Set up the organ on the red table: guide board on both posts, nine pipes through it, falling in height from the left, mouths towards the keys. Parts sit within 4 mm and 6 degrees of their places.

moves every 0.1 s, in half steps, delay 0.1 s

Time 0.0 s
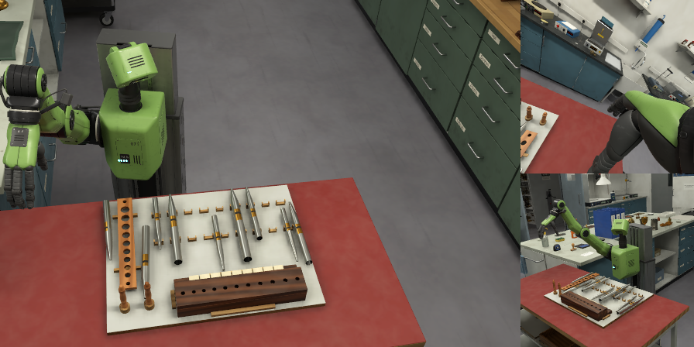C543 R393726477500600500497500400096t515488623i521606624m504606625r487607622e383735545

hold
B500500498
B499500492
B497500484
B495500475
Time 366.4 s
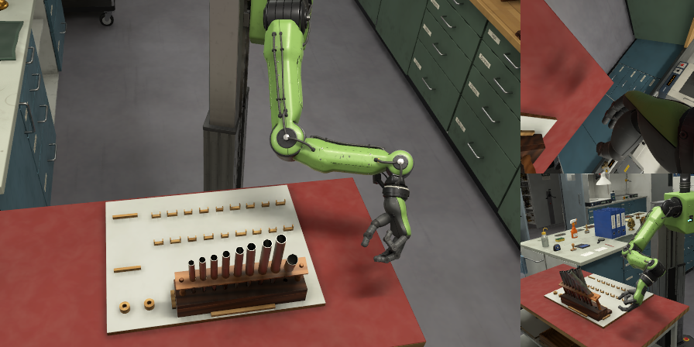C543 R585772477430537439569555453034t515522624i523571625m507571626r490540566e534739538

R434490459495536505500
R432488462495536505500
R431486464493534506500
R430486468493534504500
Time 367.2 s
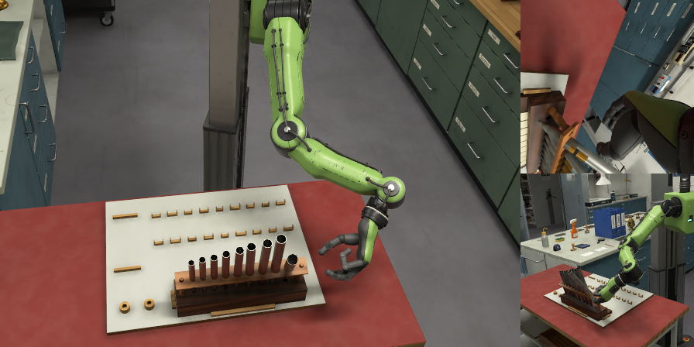C543 R557767464407528477535554423034t515522624i523571625m507571626r490540566e534730533

R467498494495508505500
R481500499
R492500500500502502500
hold
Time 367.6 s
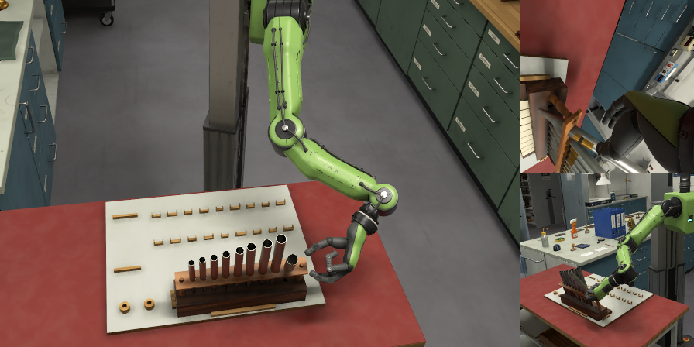C543 R548766462404523485525553419034t515522624i523571625m507571626r490540566e533729532

R502500501500500500500
hold
R500500500
hold
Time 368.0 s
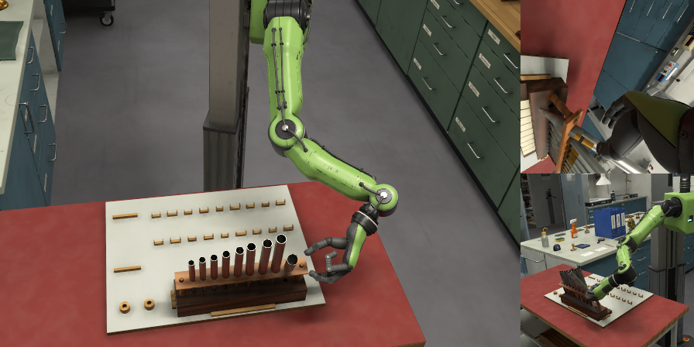C543 R548766462404523486525553419034t515522624i523571625m507571626r490540566e533729532

hold
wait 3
R490500501499500502500
R481502499495500505500
R475502498496498507500
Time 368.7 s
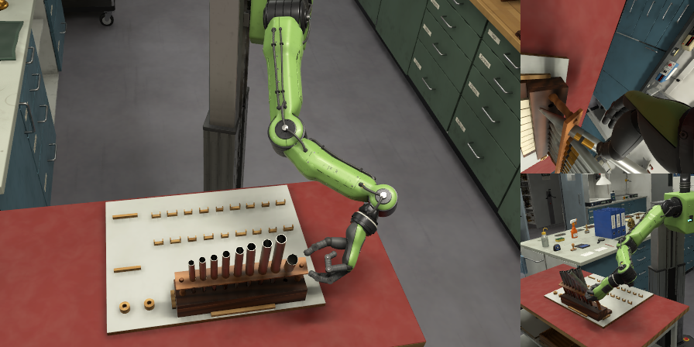C543 R547766462404522486524553419034t515522624i523571625m507571626r490540566e532729532

R475502498496500507500
R475502498497502505500
R474504496499506504500
R474504496500506506500
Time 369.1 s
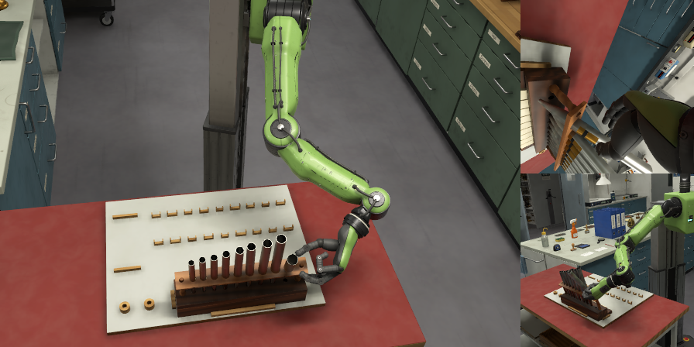C543 R542767462403517485521552417034t515522624i523571625m507571626r490540566e529728532

R475504498501506504500
R481504499501506504500
R487502499
hold
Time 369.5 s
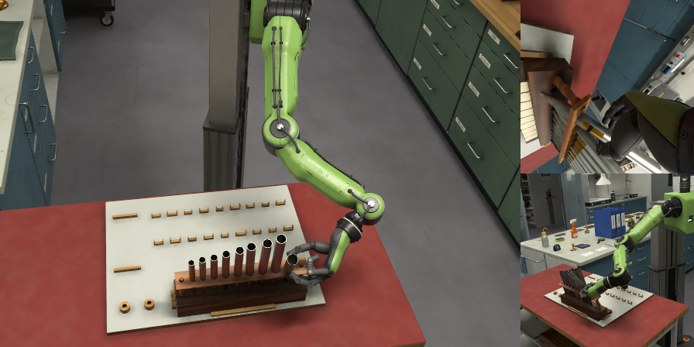C543 R537767461402514490516552416034t515522624i523571625m507571626r490540566e528728532

hold
hold
Rt500504500i500496500m500494500
hold
Rt500504500i500495500m500494499
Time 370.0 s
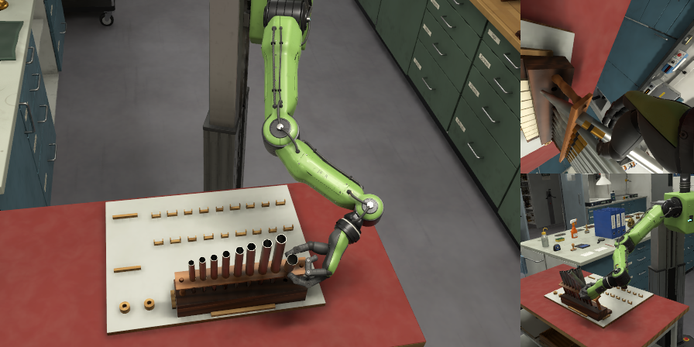C543 R536768461401513490515553416032t515523624i523570625m507570626r490540566e528728532

Rt500503500i500495500m500494499
Rt500503500i500495500m500495500
Rt500498500i500495500m500496500
Ri500495500m500496500
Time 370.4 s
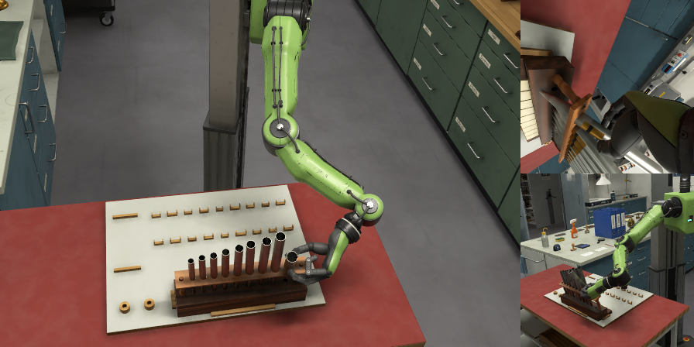C543 R536768461401513490515553416022t515525624i523564625m507562625r490540566e528728532

Ri500495500m500495500
Ri500495500
Ri500495500m500495500
Ri500495500m499500500
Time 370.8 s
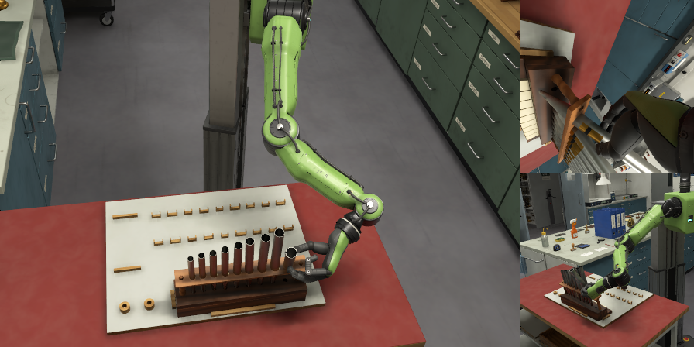C543 R536768461401513490515553416021t516521625i524558626m507557625r490540566e528728532

Rt500511498i499497498m499497498r500500499
Rt501520496i499494497m499494497r500500497
Rt501526493i498491495m500491495
Ri498490496r500500497
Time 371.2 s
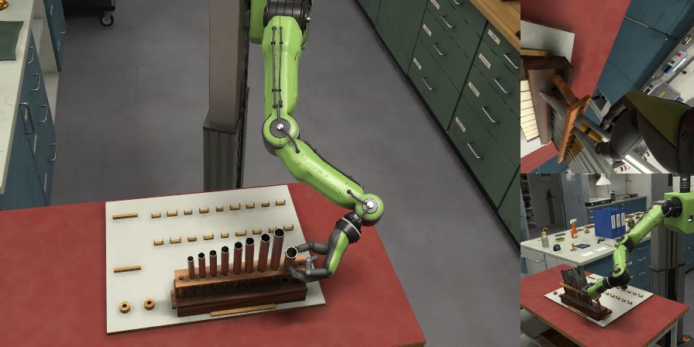C543 R536768461401513490515553416020t516521624i524556626m506556625r490540565e528728532

Ri498489496m500490495r500500497
hold
Rr500500497
hold
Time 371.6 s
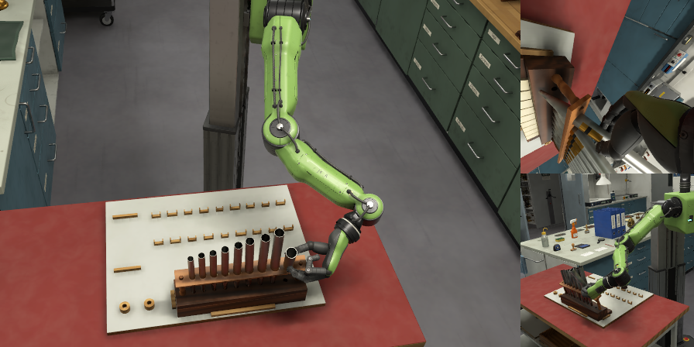C543 R536768461401513490515553416018t516523624i524556625m507556625r490540561e528728532

Rr500498501
hold
hold
Rr500498502
hold
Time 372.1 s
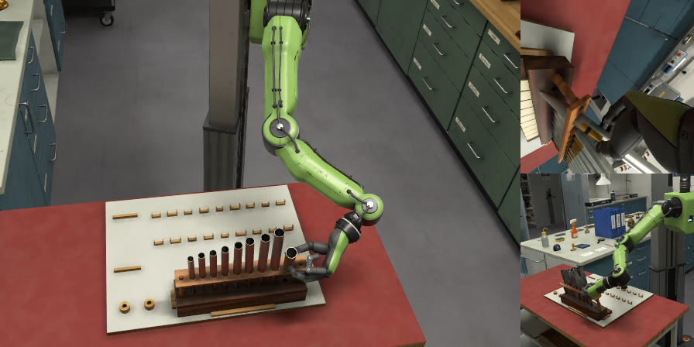C543 R536767461401513490515552416018t516523624i524556625m507556625r490537562e528728532

Rr500498502
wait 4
R500500500498500500500
R502500501496498499500
R502500501496498499500
R500498502494496500500
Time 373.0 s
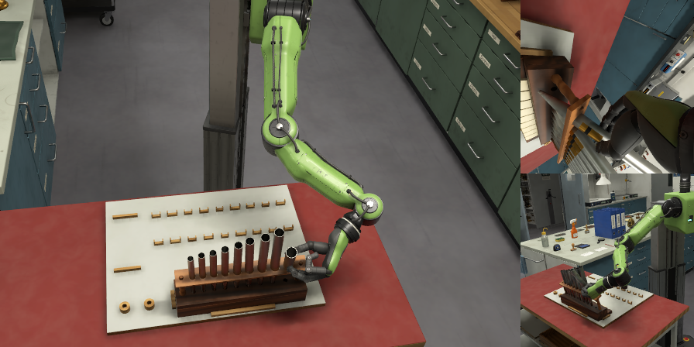C543 R536767461401513490516551415018t516523624i524556625m507556625r490536563e528728532

R501496504490496501500
R501492506487494499500
R501490506487494499500
R501490506487492499500
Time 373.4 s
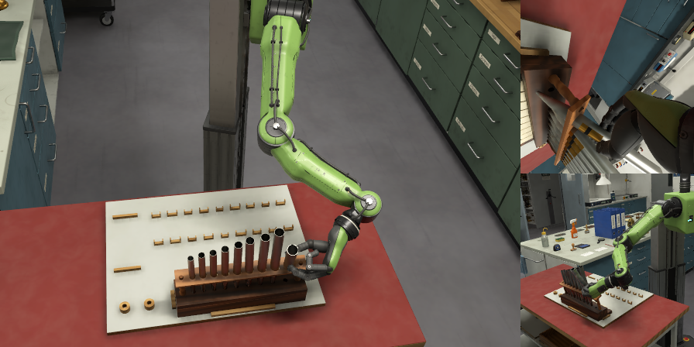C543 R537767462402513486519545413018t516523624i524557625m508556625r490536563e524727531

R501490506487492499500
R501490506487492499500
R501490506489492499500
R502492508489492499500
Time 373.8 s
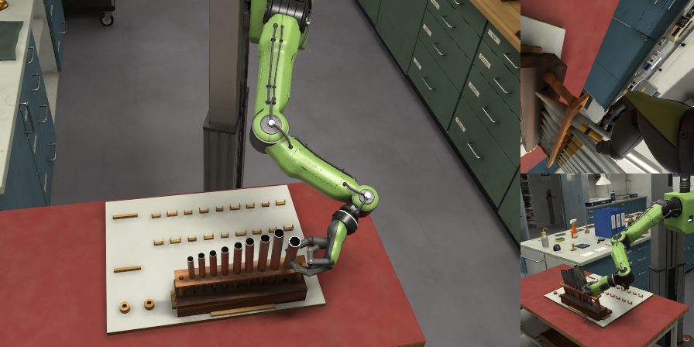C543 R537765463403511479524537410018t515523624i524557625m508556625r490536563e520725531

R502492508489490499500
R502494508489490499500
R500496508491490498500
R500498508492488500500
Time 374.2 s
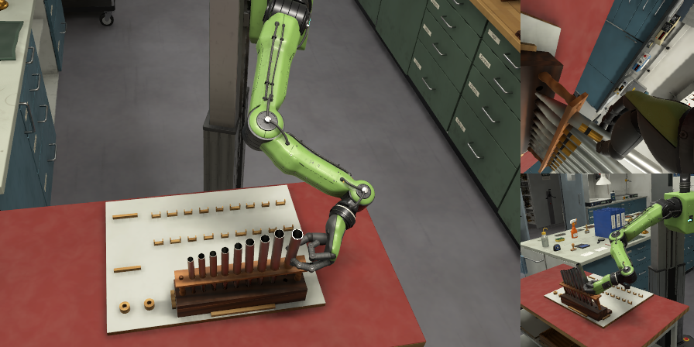C543 R538764464405510471531530410018t515523624i525557625m508556625r490536563e516722530

R502498508492488500500
R502498508493488498500
R502498508494492500500
R499498504496494499500
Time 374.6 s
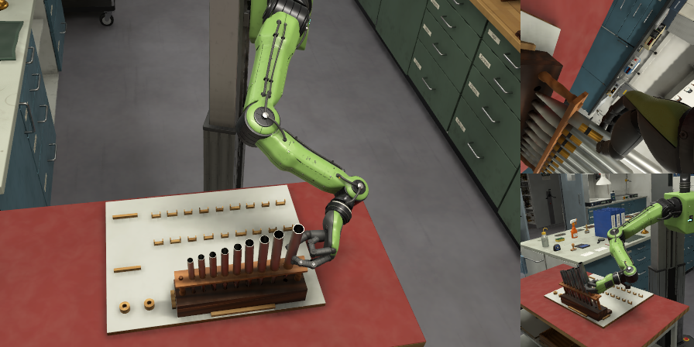C543 R538763465408509462539524411018t515523624i525557625m508556625r490536563e513718529

R501500504
R500498502498498500500
R500498502498496500500
hold
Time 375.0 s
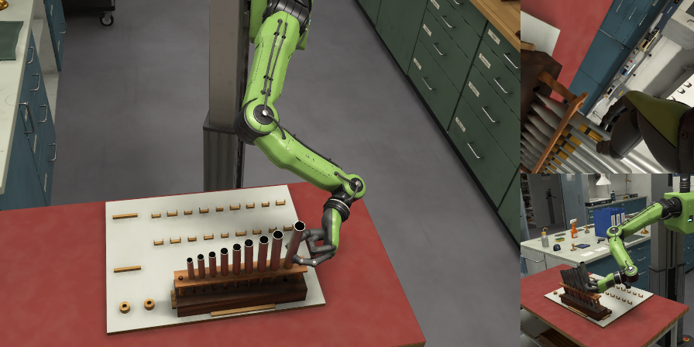C543 R538763465409508459542522412018t515523624i525557625m508556625r490536563e512716528

R501500504
hold
R500500502
hold
